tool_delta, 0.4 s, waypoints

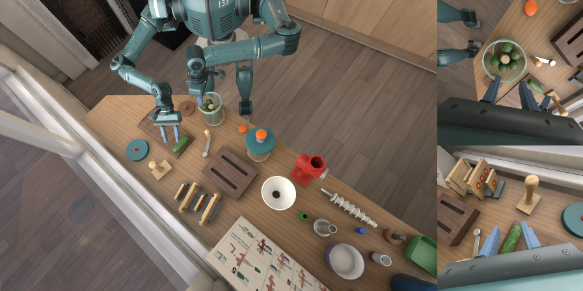R -313 768 324, -2 74 -67, -100 0 4, 44. L -167 693 470, -11 99 -5, -19 -7 -98, 39. Base. Camera 885, -13 93 34, 99 14 0

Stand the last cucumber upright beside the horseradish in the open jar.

R477489509470496531497 L520570446463497510507 B500500500
